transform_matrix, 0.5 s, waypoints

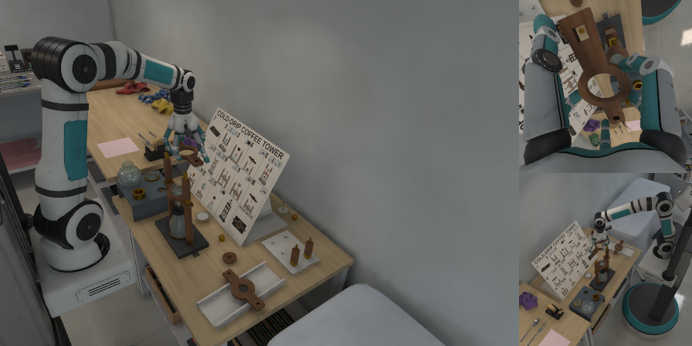R 469 241 406, 1 0 -100, -32 95 0, 147, tips 0 -102 142, 44 -15 147, 27 37 147, -57 78 144, -47 -16 147. Base. Camera 35 -762 1012, 51 67 -54, 82 -57 6
matrix: -0.946 -0.323 0.006 0.469 -0.323 0.947 0.001 0.241 -0.006 -0.001 -1.000 0.406; gripper: 0.147; thumb: 0.000 -0.102 0.142; index: 0.044 -0.015 0.147; middle: 0.027 0.037 0.147; ring: -0.057 0.078 0.144; little: -0.047 -0.016 0.147
base: 0.000 0.000 0.000

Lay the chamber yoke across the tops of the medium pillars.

matrix: -0.946 -0.324 -0.001 0.436 -0.324 0.946 0.004 0.270 0.000 0.004 -1.000 0.379; gripper: 0.132; index: 0.037 -0.012 0.146; middle: 0.022 0.030 0.145; little: -0.038 -0.013 0.146
